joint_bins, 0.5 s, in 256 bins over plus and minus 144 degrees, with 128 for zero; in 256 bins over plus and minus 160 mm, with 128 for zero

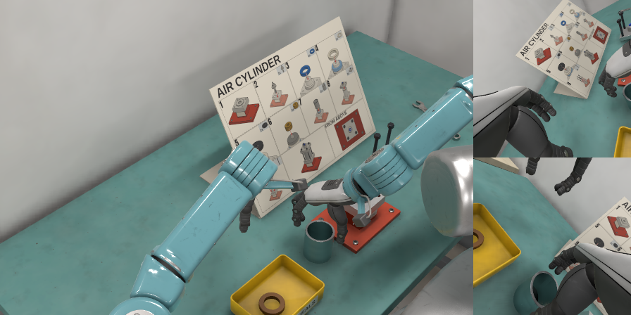R joints 137 15 -111 118 71 -59 89, 485 25 70, -1 0 -100, 92 40 -1, 76, tips 15 1 125, 24 92 125, 7 93 125. L joints 117 54 -73 120 80 -85 50, 526 189 172, 0 0 -100, -96 28 0, 57, tips 15 -10 124, 21 -83 126, 4 -83 125. Torso joints 150. Base. Camera -159 616 1005, 64 -40 -66, -52 -85 0

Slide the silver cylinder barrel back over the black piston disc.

127 128 127 128 126 128 129 195 128 128 128 128 126 128 128 125 128 128 128 128 128 128 128 128 154 128 128 128 128 128 128 128 128 128 128 128 128 128
